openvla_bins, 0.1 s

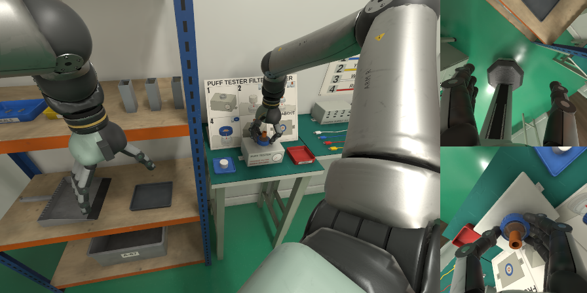R 177 -34 780, 0 77 64, -85 -34 41, 46, tips 0 -30 144, 23 25 145, 0 34 147, -23 25 145. L -224 76 429, 0 78 63, 74 -43 53, 126, tips 0 76 145, 23 -74 147, 0 -74 147, -23 -74 147. Base. Camera 567, 0 -77 -63

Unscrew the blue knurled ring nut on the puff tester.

128 128 129 128 95 101 64 128 128 128 128 128 128 128 128 128 128 128 128 128 128 128 128 128 128 255 128 128 128 128 128 128 128 128 128 128 128 128 128 128 128
